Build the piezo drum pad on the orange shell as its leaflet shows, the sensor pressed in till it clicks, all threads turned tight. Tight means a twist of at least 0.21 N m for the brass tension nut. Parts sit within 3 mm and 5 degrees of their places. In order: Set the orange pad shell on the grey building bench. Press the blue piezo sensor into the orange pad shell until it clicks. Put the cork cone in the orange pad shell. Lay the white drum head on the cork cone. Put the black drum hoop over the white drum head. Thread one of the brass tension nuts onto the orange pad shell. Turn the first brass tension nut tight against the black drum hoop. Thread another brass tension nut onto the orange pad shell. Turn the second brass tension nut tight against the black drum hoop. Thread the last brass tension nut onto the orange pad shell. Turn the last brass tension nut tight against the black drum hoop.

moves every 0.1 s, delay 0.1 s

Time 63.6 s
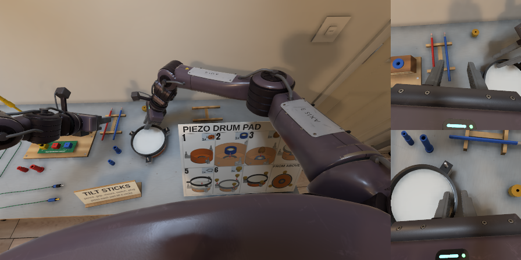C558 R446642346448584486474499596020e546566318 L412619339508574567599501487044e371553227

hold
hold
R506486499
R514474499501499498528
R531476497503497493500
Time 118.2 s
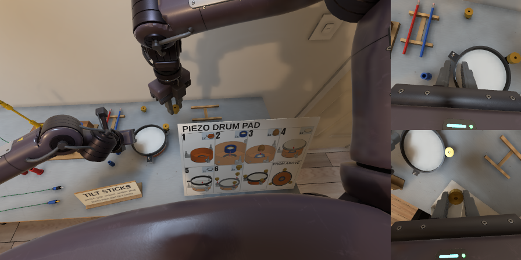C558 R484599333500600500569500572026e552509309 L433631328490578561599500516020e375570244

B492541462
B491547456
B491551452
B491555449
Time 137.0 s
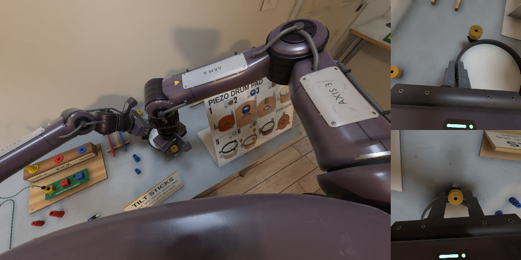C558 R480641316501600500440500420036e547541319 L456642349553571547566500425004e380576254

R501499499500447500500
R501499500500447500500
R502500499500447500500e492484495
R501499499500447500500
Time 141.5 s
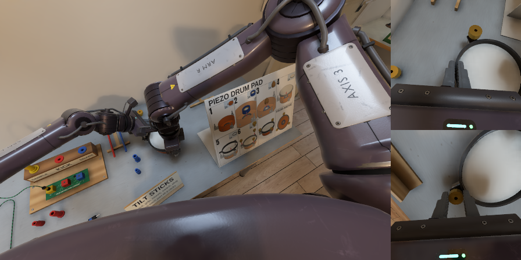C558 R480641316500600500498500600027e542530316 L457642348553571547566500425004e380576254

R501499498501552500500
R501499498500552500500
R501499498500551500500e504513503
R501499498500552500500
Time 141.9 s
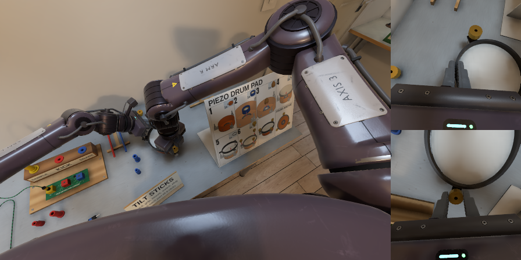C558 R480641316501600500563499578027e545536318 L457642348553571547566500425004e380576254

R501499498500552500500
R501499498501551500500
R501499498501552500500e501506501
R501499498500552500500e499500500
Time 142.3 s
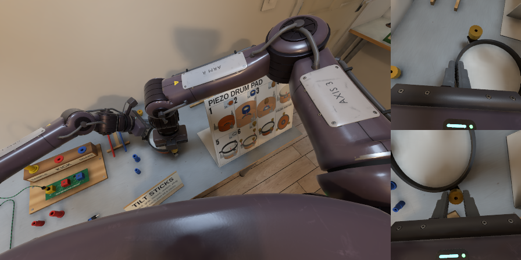C558 R480641316501600500600499510027e547542319 L457642348553571547566500425004e380576254

R501499498500551500500e499500500
R501499498500551501500e500502500
R500499498500552501500e500503500
R500499498500552500500e499501500
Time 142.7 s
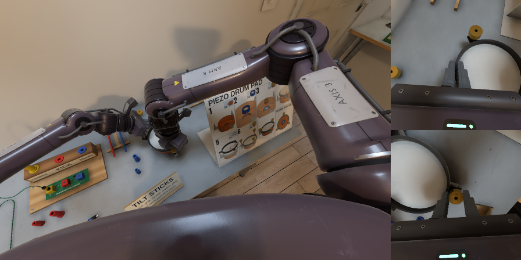C558 R480641316501600500577500436026e547542320 L457642348553571547566500425004e380576254

R500499499500552500500e499501500
R501499499501552500500e499499500
R501499500501552500500e499501500
R501499500501552501500e500500500
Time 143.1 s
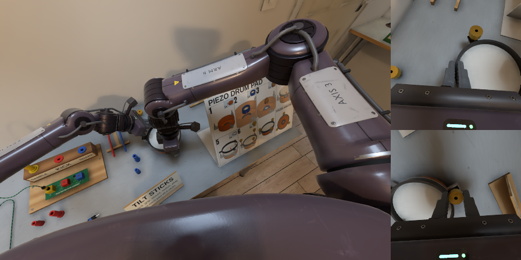C558 R480641316501600500497500400026e547542320 L457642349553571547566500425004e380576254

R501499500501552501500
R501499500500549500510e502506501
R501499499500538500500
R501499499501524500500e499501500
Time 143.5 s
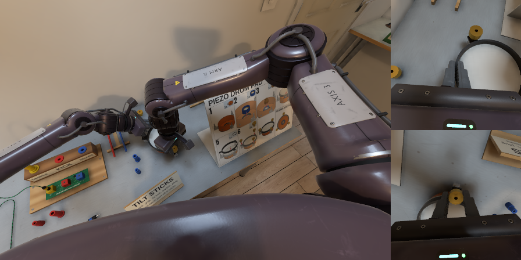C558 R480641316501600500435500424026e548544320 L456642349553571547566500425004e380576254

R501499499500512500500
hold
hold
hold
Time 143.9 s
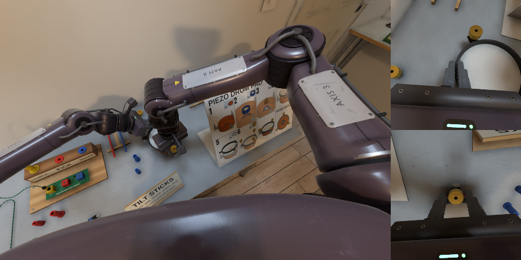C558 R480641316501600500419501441036e548545320 L456642349553571547566500425004e380576254

hold
R501499499500478500500
R501499499500457500500
R501499499500450500500e495486498
R501500499500449501500
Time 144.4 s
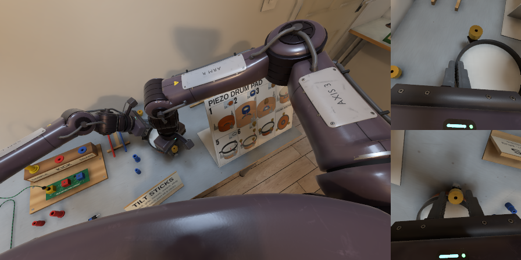C558 R480641316501600500450500413036e547543320 L456642349553571547566500425004e380576254

R501499499500449500500
R502499499500449500500e492484496
R502499499500450500500
R501499499500450500500
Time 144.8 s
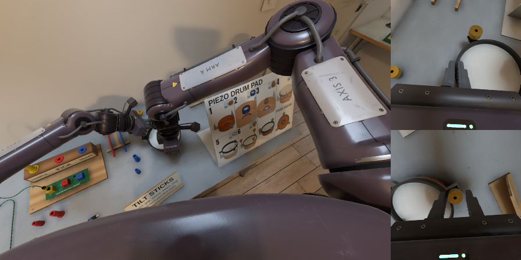C558 R480641316501600500536500407036e544534318 L456642349553571547566500425004e380576254

R501500499500449500500e492485495
R501499499500449500500
R501499500500450500500
R501499499500450500500e490486493
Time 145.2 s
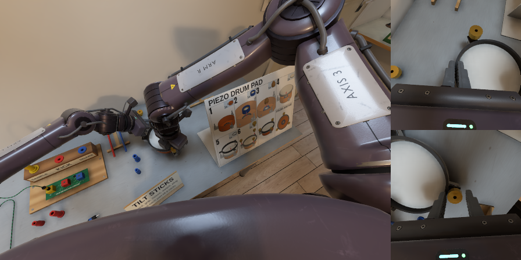C558 R480641316501600500587500450036e542529316 L456642349553571547566500425004e380576254

R502499499500449500500
R501499499500449500500e488485491
R501500499499449500500
R501499499499449500500e494495496
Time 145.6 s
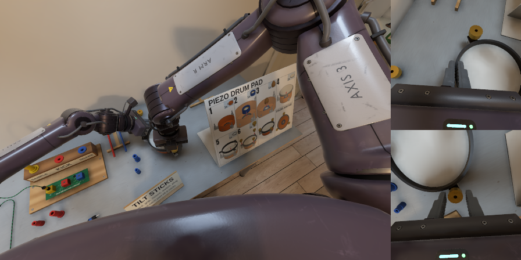C558 R480641316501600500597499526036e537522313 L456642349553571547566500425004e380576254

R501499500500450500500e499501500
R502499500500450500500e500502501
R501500499500449500500e499502501
R501500499500449500500e499502501
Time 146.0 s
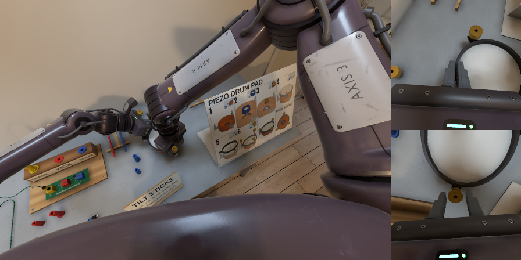C558 R480641316501600500541499591036e536520311 L456642349553571547566500425004e380576254

R501499499500450500500e498499499
R501499499500450500500e499500499
R501499499499449500500e500503501
R501499499499449500500e499501500
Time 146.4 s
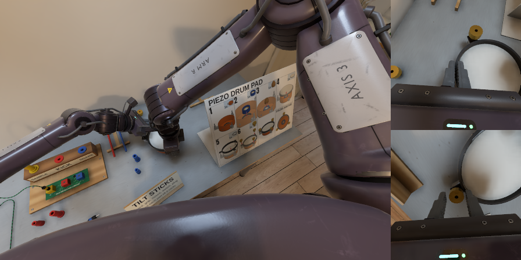C558 R480641316501600500465500594036e536520311 L457642349553571547566500425004e380576254

R501500499500449500500e498501500
R501500499500449500500e501503502
R501499499500450500500e499500500
R501499499500451500500
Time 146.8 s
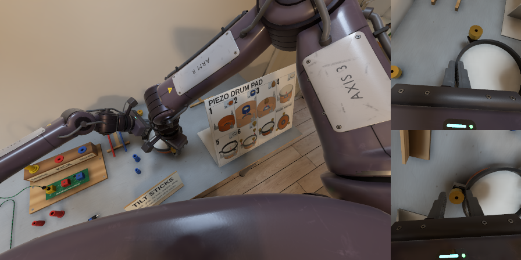C558 R480641316501600500414500551036e536520311 L457642349553571547566500425004e380576254

R501499499500456500500
R501499499500465500500
R502499499500481500500
R502500499500494500500
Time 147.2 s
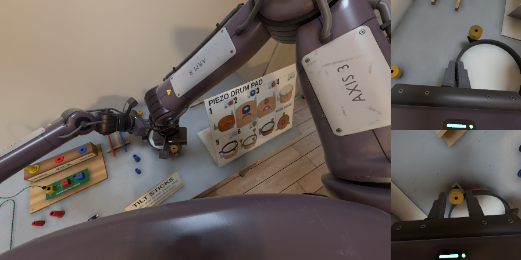C558 R480641316501600501400501493036e533516309 L457642349553571547566500425004e380576254

hold
R501499499500500500484
hold
hold
hold
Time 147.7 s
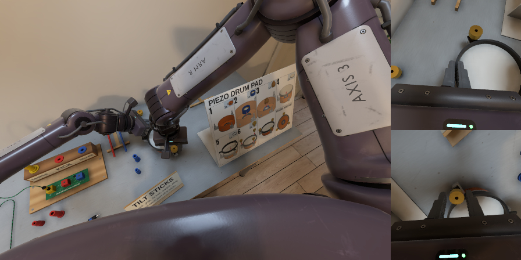C558 R480641316501600500400501491036e532516308 L456642349553571547566500425004e380576254

hold
hold
R501500499500504500492
R501500499500523500500
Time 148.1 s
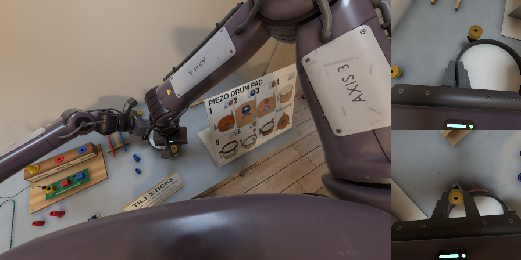C558 R480641316501600500400501492027e532516308 L457642349553571547566500425004e380576254

R501500499500542500500
R501500499500550500500
R502499499500552501500
R502499499500552501500
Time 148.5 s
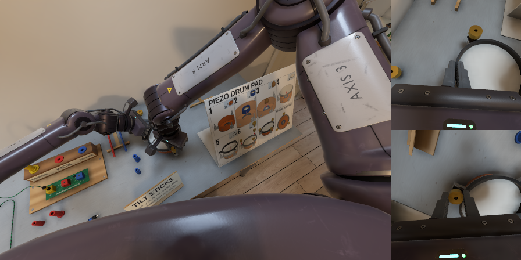C558 R480641316501600500415501552027e536520311 L457642349553571547566500425004e380576254

R501499499500552500500
R501499499500552500500
R501499499500551500500
R502499499501551500500e506513505
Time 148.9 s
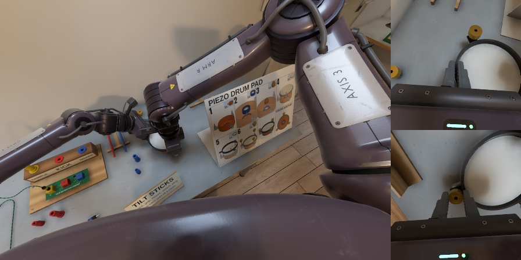C558 R480641316501600500478500598027e541528316 L457642348553571547566500425004e380576254

R502499498501552500500
R502499498500552500500
R502499498500552500500
R502499498500552500500
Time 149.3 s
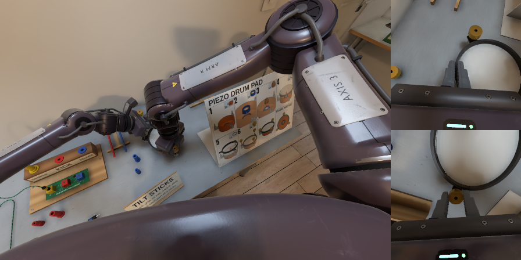C558 R480641316501600500562500578027e545536318 L457642348553571547566500425004e380576254

R501499498500552500500
R501499498500551500500
R501499498500551500500e501509501
R501499498500552500500e499500500
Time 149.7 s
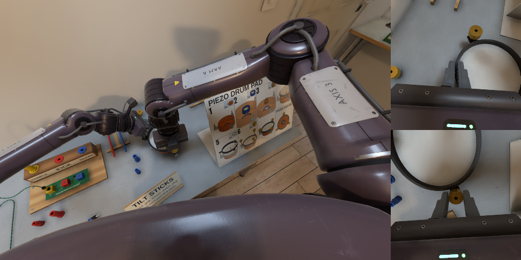C558 R480641316501600500598499520027e547542319 L457642348553571547566500425004e380576254

R501499498501552500500e499500500
R501499498501552500500e499501500
R501499498500552500500e499501500
R500499498500551501500e500499500
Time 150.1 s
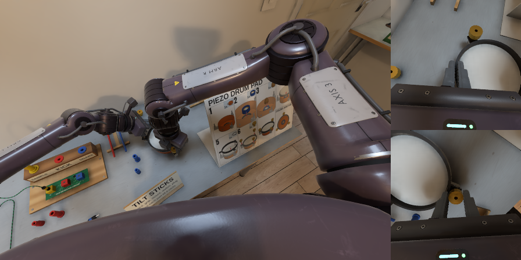C558 R480641316501600500576500435027e547542320 L457642348553571547566500425004e380576254

R500499499500551501500e500502500
R500499499500552501500e500501500
R501499499500552500500e499503500
R501499499501552500500e499499500
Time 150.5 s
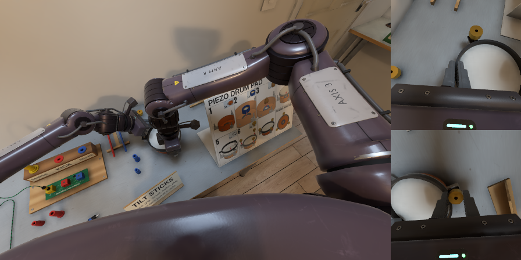C558 R480641316501600500517500401027e547542320 L456642349553571547566500425004e380576254

R501499500501552500500e499500500
R501499500501552500500e500497500
R501499500501550500510
R501499500501538500509e502505501
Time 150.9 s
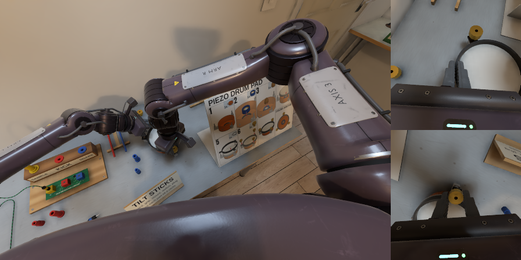C558 R480641316501600500442500419027e547542320 L456642349553571547566500425004e380576254

R501499500501524501500
R501499499501512500500
R501499499
R501499499500500500500
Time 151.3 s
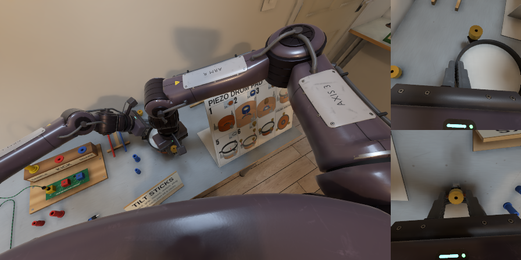C558 R480641316501600500419501441036e548544320 L456642349553571547566500425004e380576254

hold
hold
hold
R501500499500478500500
R501500499500456500500e494487498
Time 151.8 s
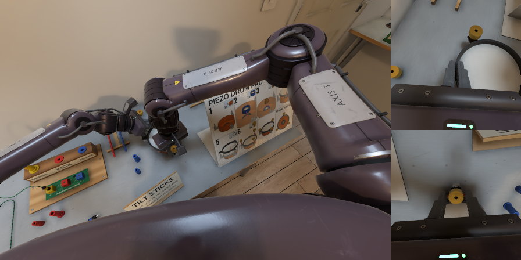C558 R480641316501600500428501431036e548543320 L456642349553571547566500425004e380576254

R501499499500450500500
R501498499500450500500
R502499499499449500500
R501500499499449500500e492484496
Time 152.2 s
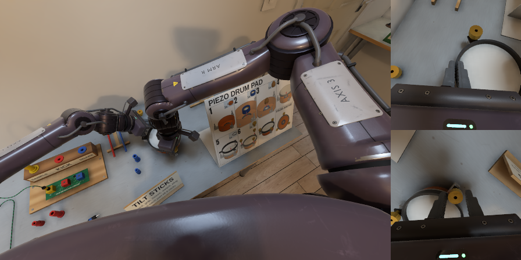C558 R480641316501600500497500400036e546537319 L456642349553571547566500425004e380576254

R501499499500450500500
R501499499500449500500
R501499499500449500500
R502499499500449500500e492484494
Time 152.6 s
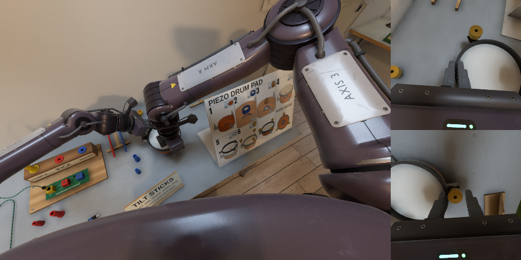C558 R480641316501600500561499421036e543532317 L456642349553571547566500425004e380576254

R501499499500450500500
R501499499500450500500e489484492
R501499499499449500500
R501499499499449500500
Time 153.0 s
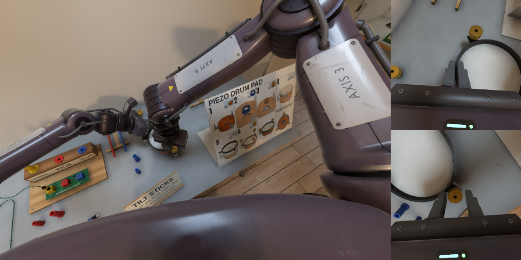C558 R480641316501600500599499487036e539524314 L456642349553571547566500425004e380576254

R501500499500450501500
R502500499500449501500e495495496
R501499500500449500500e499501500
R501499500500450500500e498501500
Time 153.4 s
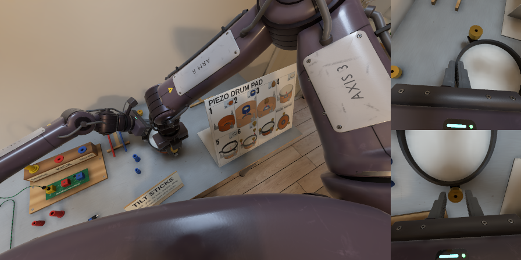C558 R480641316501600500579499561036e536519311 L456642349553571547566500425004e380576254

R501499499500450500500e498501500
R501499499500449500500e500502501
R501499499500449500500e499502500
R501499499500449500500e499501500
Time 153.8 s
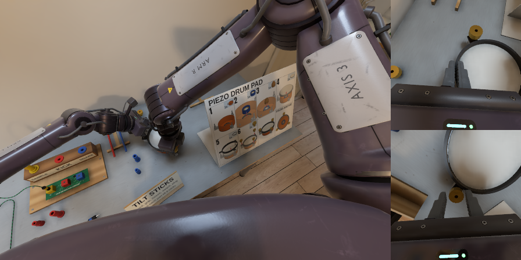C558 R480641316501600500513500599036e536520311 L456642349553571547566500425004e380576254

R501499499499449500500e501503502
R501500499499450500500e499502501
R502500499500450500500e498501500
R501499499500449500500e500503501
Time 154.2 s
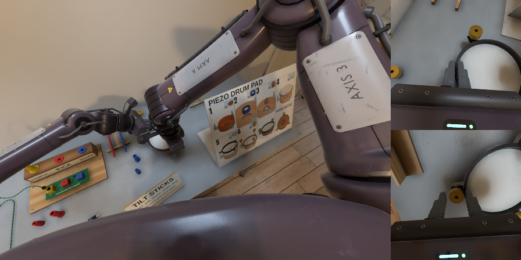C558 R480641316501600500433500574036e536520311 L456642349553571547566500425004e380576254

R501499499500449500500
R501500499500450500500
R501499499500456500500
R501499499500466500500
